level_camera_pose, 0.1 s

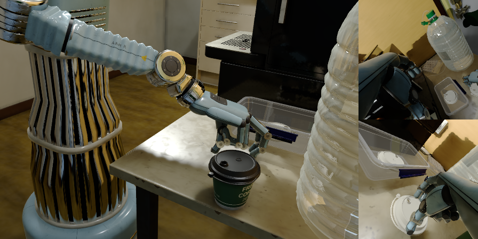R 141 385 664, 0 100 0, 100 0 -5, 69, tips 16 47 128, 25 132 127, 7 132 127, -9 62 65, -21 61 57. L 81 -41 888, 0 100 0, -85 0 52, 108, tips 16 -23 126, 25 -155 127, 6 -155 127, -11 -156 122, -28 -156 103. Camera 410, 2 43 90, 100 -4 0
R535596416500600500600500495069t500500500i500500500m500500500r500500500l500500500 L520490472500600500415500552108t500500500i500500500m500500500r500500500l500500500

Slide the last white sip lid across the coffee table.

R531596415500600500600500497065t500501500i500497500m500499500r500501500l501500500
